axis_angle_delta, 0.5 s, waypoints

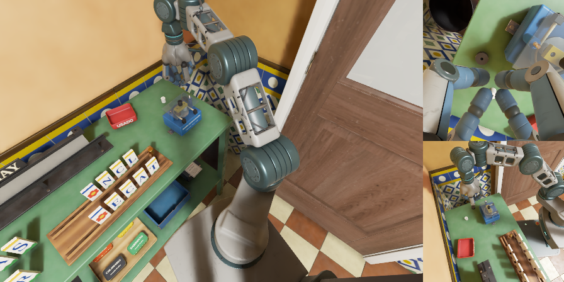R 629 -115 131, 0 0 -100, -6 100 0, 17, tips 0 -20 155, 15 0 154, 0 16 154, -15 0 154. Base. Camera 3 125 636, 50 -31 -81, -52 -85 0

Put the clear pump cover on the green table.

position: -6.2 3.4 2.0; rotation: -0.02 0.01 -1.00 21.1; gripper: 2.9; thumb: 0.0 -0.4 0.3; index: 0.8 0.0 0.4; middle: 0.0 0.9 0.4; ring: -0.9 0.0 0.4
base: 0.0 0.0 0.0
